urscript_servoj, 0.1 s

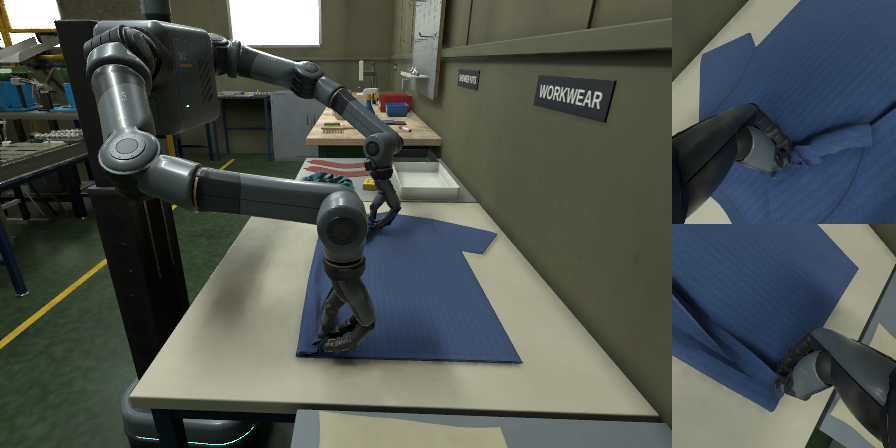R joints 24 50 -22 70 56 -80 1, 521 -471 832, -56 -3 -83, 83 6 -56, 0, tips 16 38 124, 24 53 125, 6 53 126, -13 47 121. L joints 74 27 -100 48 -77 50 -154, 590 34 831, -49 -2 -87, -86 15 48, 0, tips 16 -40 124, 24 -52 125, 6 -52 126, -13 -48 121. Torso joints 732. Base. Camera 592 -1011 1268, -10 92 -39, 99 10 -1
servoj([0.4111, 0.8745, -0.3914, 1.2151, 0.9689, -1.3925, 0.0131]) # right
rq_move(255) # right
set_thumb([0.016, 0.038, 0.124]) # right
set_index([0.024, 0.053, 0.125]) # right
set_middle([0.006, 0.053, 0.126]) # right
set_ring([-0.013, 0.047, 0.121]) # right
servoj([1.2924, 0.4697, -1.7456, 0.8355, -1.3395, 0.8783, -2.6896]) # left
rq_move(255) # left
set_thumb([0.016, -0.040, 0.124]) # left
set_index([0.024, -0.052, 0.125]) # left
set_middle([0.006, -0.052, 0.126]) # left
set_ring([-0.013, -0.048, 0.121]) # left
set_torso([0.732])
set_base([0.000, 0.000, 0.0000])

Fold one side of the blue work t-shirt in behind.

servoj([0.4009, 0.8770, -0.3861, 1.2278, 0.9649, -1.3813, 0.0167]) # right
set_thumb([0.020, 0.069, 0.110]) # right
set_index([0.023, 0.037, 0.117]) # right
set_middle([0.006, 0.043, 0.120]) # right
set_ring([-0.013, 0.048, 0.121]) # right
servoj([1.2953, 0.4748, -1.7481, 0.8463, -1.3462, 0.8690, -2.6806]) # left
set_thumb([0.021, -0.070, 0.110]) # left
set_index([0.023, -0.036, 0.117]) # left
set_middle([0.006, -0.040, 0.120]) # left
